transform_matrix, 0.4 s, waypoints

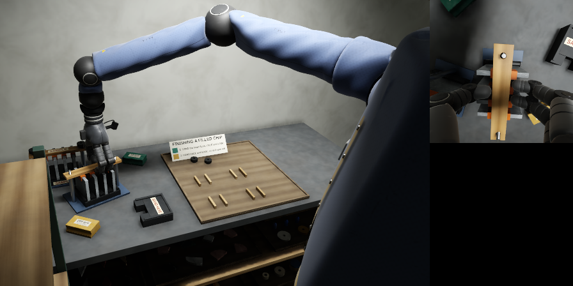R 962 -160 963, 1 1 -100, -94 34 -1, 36, tips 0 -30 158, 15 28 160, -15 28 160. Camera 97 611 1654, 41 -78 -46, -87 -49 5
matrix: -0.339 -0.941 0.008 0.962 -0.941 0.339 0.006 -0.160 -0.008 -0.006 -1.000 0.963; gripper: 0.036; thumb: 0.000 -0.030 0.158; index: 0.015 0.028 0.160; middle: -0.015 0.028 0.160

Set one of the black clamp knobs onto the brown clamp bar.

matrix: -0.338 -0.941 0.011 0.962 -0.941 0.339 0.006 -0.160 -0.009 -0.008 -1.000 1.016; thumb: 0.000 -0.029 0.158; index: 0.015 0.029 0.160; middle: -0.015 0.029 0.160
